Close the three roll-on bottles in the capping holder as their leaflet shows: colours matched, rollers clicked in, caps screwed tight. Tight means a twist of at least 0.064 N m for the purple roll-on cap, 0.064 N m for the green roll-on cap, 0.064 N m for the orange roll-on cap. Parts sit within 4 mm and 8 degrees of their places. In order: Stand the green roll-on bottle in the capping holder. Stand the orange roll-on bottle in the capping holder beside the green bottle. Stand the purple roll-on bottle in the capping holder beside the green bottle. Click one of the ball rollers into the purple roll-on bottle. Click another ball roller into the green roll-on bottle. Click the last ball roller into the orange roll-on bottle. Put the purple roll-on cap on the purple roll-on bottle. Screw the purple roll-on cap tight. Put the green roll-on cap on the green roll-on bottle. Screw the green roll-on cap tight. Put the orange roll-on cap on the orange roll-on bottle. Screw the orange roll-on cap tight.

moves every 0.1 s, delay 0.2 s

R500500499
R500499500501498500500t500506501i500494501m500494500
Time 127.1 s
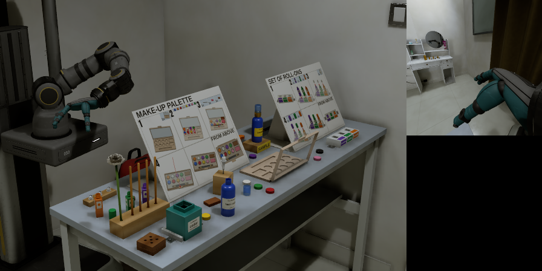C520 R404626610486566426401486506081t513490603i518589604m503590605e414596720

R501498501502494500500t500511501i500489501m500488500
R499495501505485499500t500511501i500488501m500488500
R497491500509475499500t500512500i500489500m500488500
R494488497512466499500t500511500i500489500m500488500
R495488493515459500500t500512500i500490500m500488500
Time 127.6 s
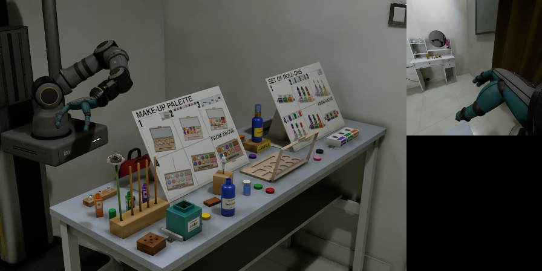C520 R404626611493568427401486497064t513500605i518577606m503578605e410591723

R498492490515454502500t500502500i500500499m500499500
R503498487515452503500t500510499i500495499m500498499
R509504485514451504500t500501500i500497500m500497500
R515509483513451504500t500504500i500495500m500495500
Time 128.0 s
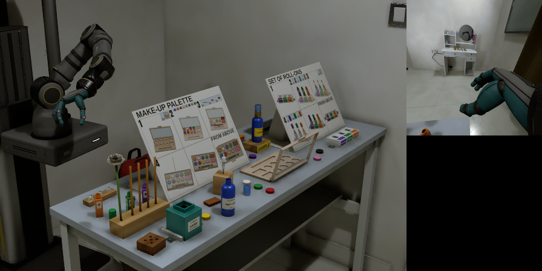C520 R404622609518577439410489459044t513511605i518568605m503567605e398579726

R521514482511450504500t500502500i500498500m500499500
R526519481509450503500t501514498i500492499m500497499
R531525481506450503500t500501500i500499500m500499500
R535529479505450502500t500506499i500496500m500496500
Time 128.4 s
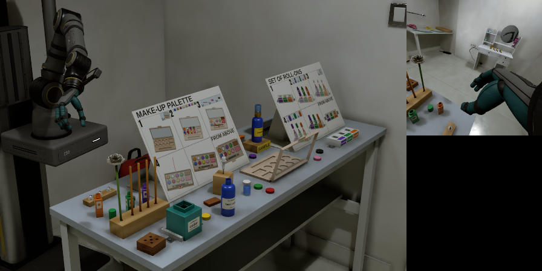C520 R409624606540586468445495417037t513515605i518564605m503565605e376564714

R540534477503451501500t499494501i500503501m500500501
R543538474502453499500
R546543471501460496500m500501500
R547549469501468493500t500498500i500501500
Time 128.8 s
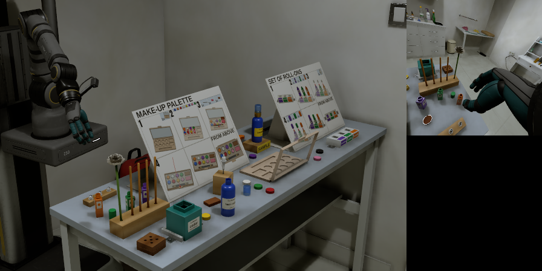C520 R419633601546589499496500400028t513520604i518561605m503562605e354564688

R545551468502477491500
R540551468502483492500
R531543471501488494500
R522532477500492496500
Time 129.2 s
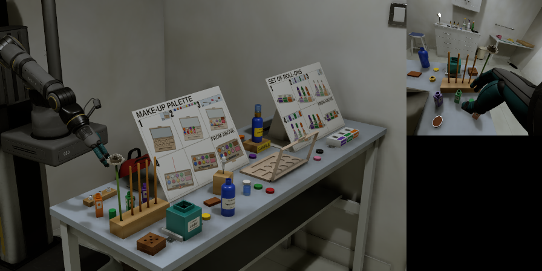C520 R434647593547586519536501407035t512516605i518563606m503563605e345584658

R512519485500495498500
hold
R501502496
hold
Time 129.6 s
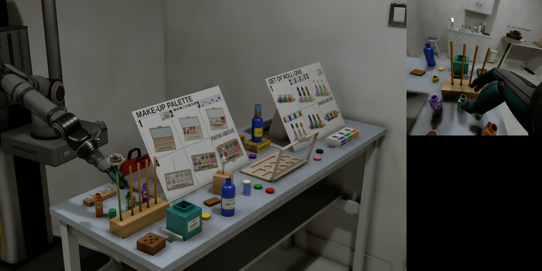C520 R443660585549583527547500412035t512516605i518563606m503563605e349603646

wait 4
R501500500
R501499500
hold
hold
hold
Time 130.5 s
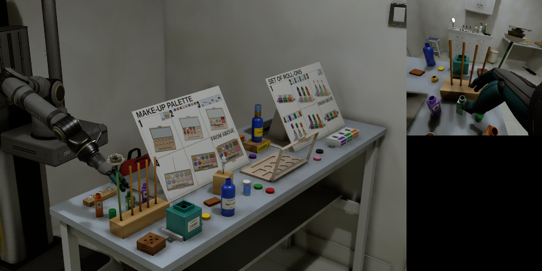C520 R443660584549583526547500412035t512516605i518563606m503563605e350604646

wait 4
R502504500t500502500i500498500m500498500
R504509501t501505500i500497500m500499500
R507518503t500502500i500498500m500498500
R509525504500501500500m500499500
R509527504t500499500
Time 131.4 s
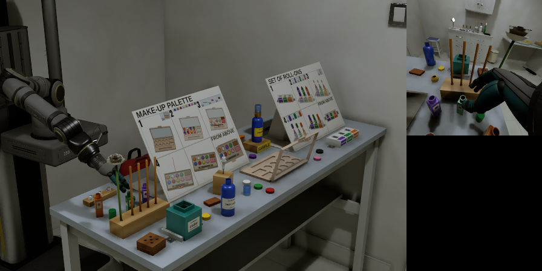C520 R444661585549583527547500412031t513518605i518561606m503562605e350604645

R508526504
R506521503
R504515502
R503509501
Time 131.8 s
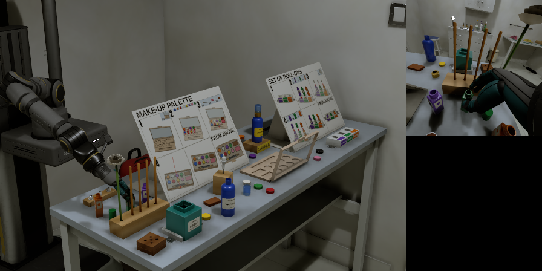C520 R447671586549583526547500412030t513518605i518561606m503561605e353607644

hold
hold
Rt500503500i500496500m500498500
Rt500505500i500494500m500495500
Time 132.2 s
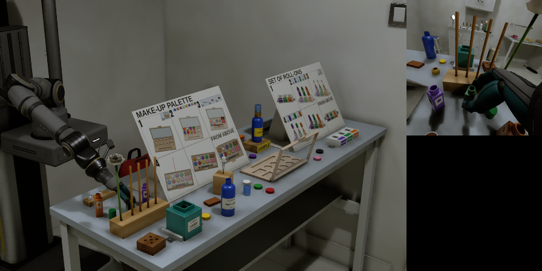C520 R447673586549583526547500412030t513518605i518561606m503561605e354608644

Rt500505500i500494500
Rt500505500i500494500m500495500
Rt500504500i500494500m500495500
Rt500499500i500499500m500495500
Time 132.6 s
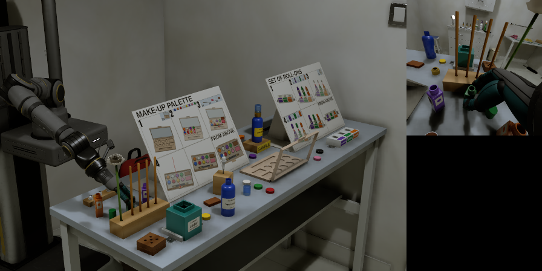C520 R447673586549583526547500412021t513522605i518555606m504557605e354608644

Rt500501500i500497499m500499500
Rt501508498i500494498
Rt501515496i499491497m500498499
Rt502519494i499488496m500496498
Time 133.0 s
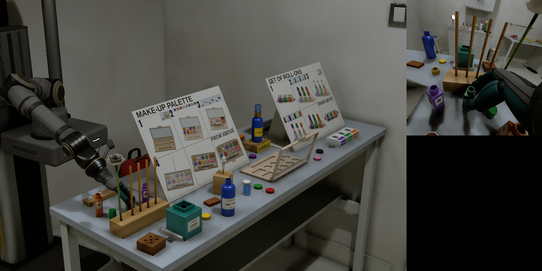C520 R447673586549583526547500411019t513522605i518553606m503554605e354608644

Rm500495498
hold
hold
R500494500
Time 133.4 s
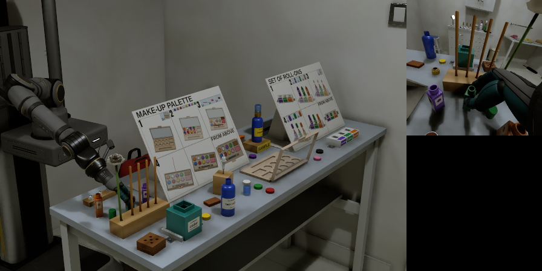C520 R447673586549583526547500412016t513524604i517553606m503554605e354608644

R499486501500501500500
R496471502
R492457503500502500500
R488443504500503500500e485468515
R486434506500504500500
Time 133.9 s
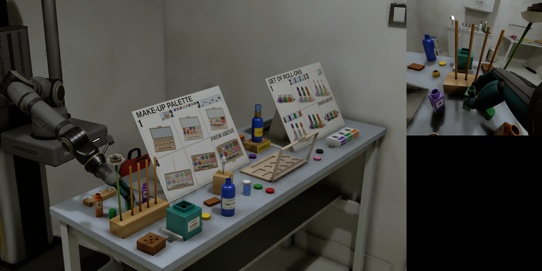C520 R446666587550583525546500411016t513524604i517553606m503554605e353604645

R484429508500508500500
R484426509500513500500
R483426509500520500500
R482426508500527500500
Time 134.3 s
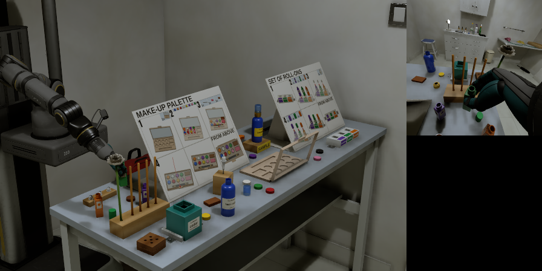C520 R442647588551583522540500408016t513524604i517553606m503554605e349594650

R478428506501534500500
R475430504501538500500
R475435502500538500500
R478441500500535500500
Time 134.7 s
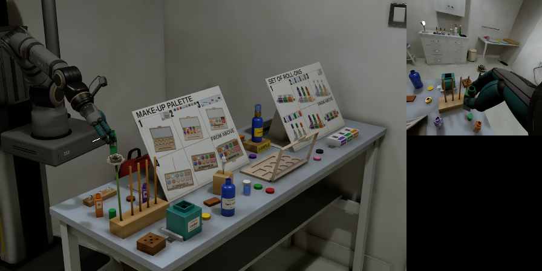C520 R436624590556583507512500401016t513524604i517553606m503554605e351575667

R487453500499527500500
R494467500500518500500
R500481500
R501491499500504500500
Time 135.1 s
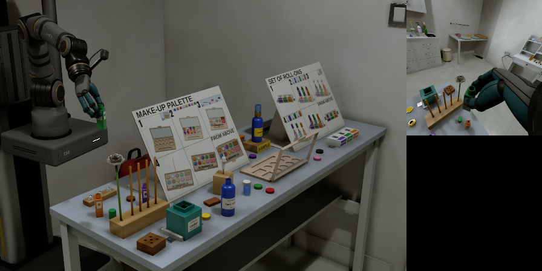C520 R429606590554583486474500403016t513524604i517553606m503554605e360565684

hold
hold
hold
hold
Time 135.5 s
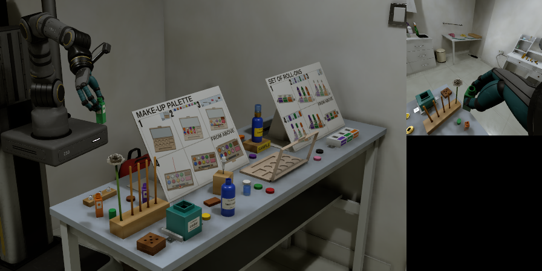C520 R430603590554583484471500404016t513524604i517553606m503554605e361565684

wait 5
R500501500
hold
Rt501516495m500494498
hold
R501500499
hold
hold
hold
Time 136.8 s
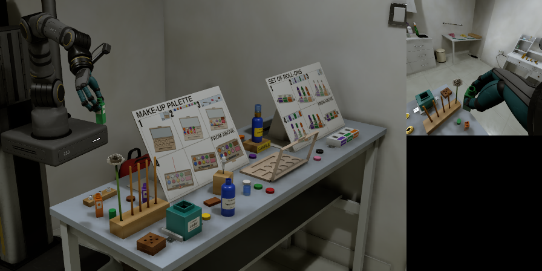C520 R430604590554583484471500404016t512524604i517552606m503553605e361565684

R500500500
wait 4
B500497502
B500494505
B499490508
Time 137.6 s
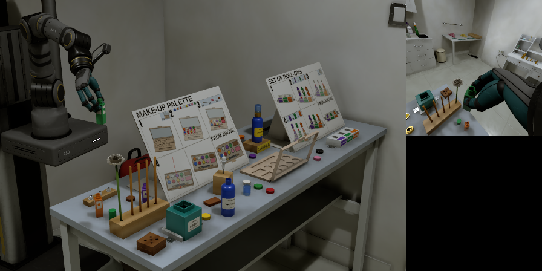C520 R430604589554583484471500404016t512524604i517552606m503553605e361565684

B499486511
B499482514
B499478517
B499475520
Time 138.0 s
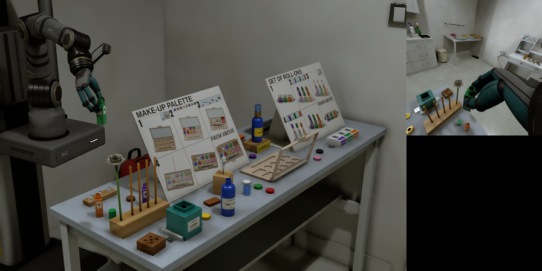C520 R430604588554583485474500404016t512524604i517552606m503553605e359565680

B498471522
B498468525
B498464528
B499461531
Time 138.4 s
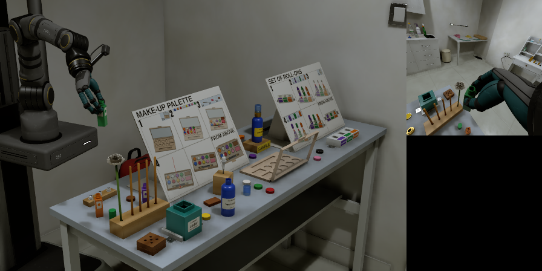C520 R432604584555583489480500402016t512524604i517552606m503553605e355565672

B499458533
B498455536
B498451538
B498448540
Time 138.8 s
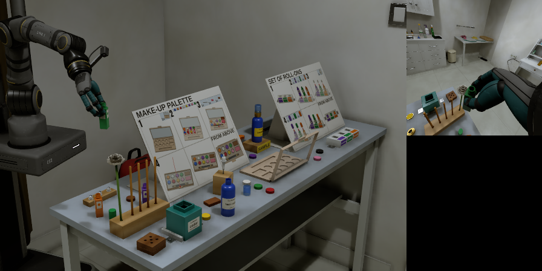C520 R434604579556583493487500401016t512524604i517552606m503553605e351565662

B499445543
B498443545
B498440547
B498438549
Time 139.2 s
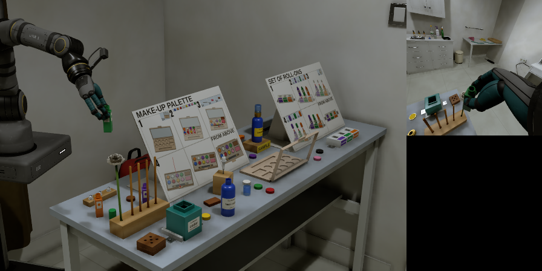C520 R439604571556583500501500400016t512524604i517552606m503553605e345565641

B499435551
B499433553
B499430555
B498428556
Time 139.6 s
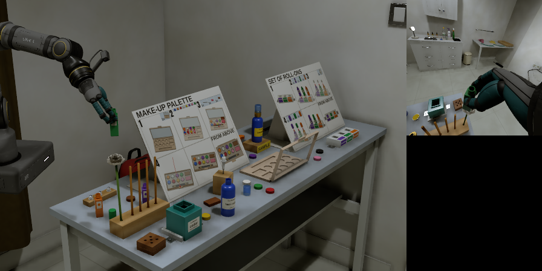C520 R445604563556583508515500401016t512524604i517552606m503553605e342565619

B498427557
B499425559
B499424560
B499422561
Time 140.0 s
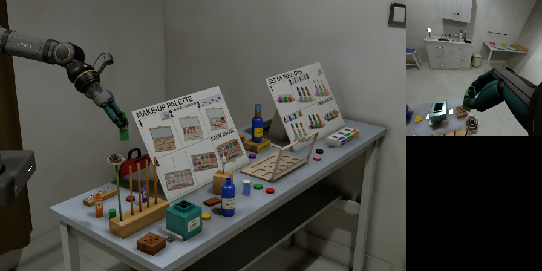C520 R453604556554583517530500405016t512524604i517552606m503553605e343565595

B499421562
B499420563
B499419563
B499418564
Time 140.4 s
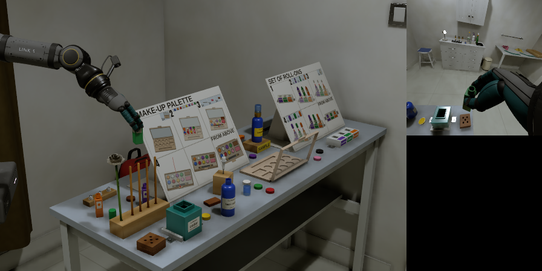C520 R462604550550583525545500410016t512524604i517552606m503553605e346565575

B499418564
B499418565
B499417565
B499417565
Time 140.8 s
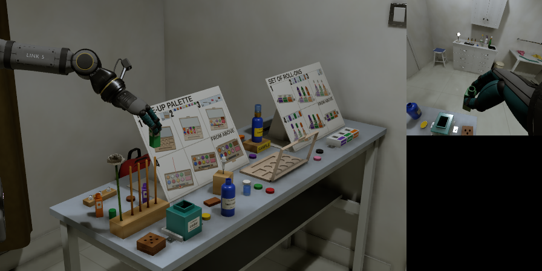C520 R473604545545583534560500420016t512524604i517552606m503553605e355565549

B499418564
B499418564
B499418564
B499419564
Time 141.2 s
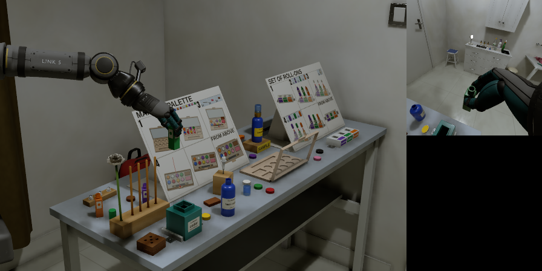C520 R487604542537583542575500434016t512524604i517552606m503553605e372565518

B499420563
B499421562
B499422561
B499424560
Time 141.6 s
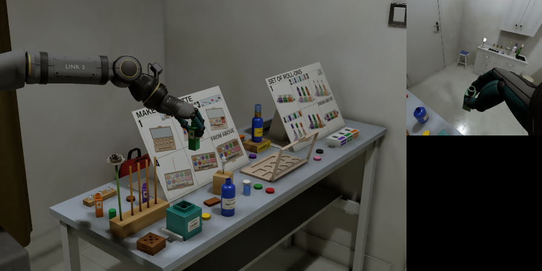C520 R497604541530583548584500446016t512524604i517552606m503553605e386565503

Rm501494497 B499425559
B499427557
B499428556
B499431555
